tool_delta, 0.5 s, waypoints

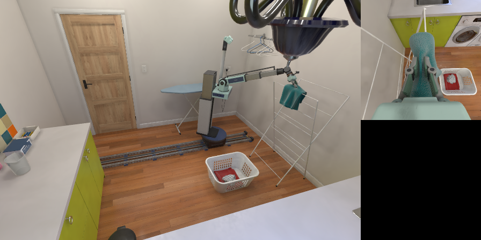R 1304 664 1835, 23 58 -78, -96 0 -28, 13. Base. Camera 1997, 1 52 85, 100 -1 0

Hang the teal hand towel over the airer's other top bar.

R498502501500500500495 B500500500
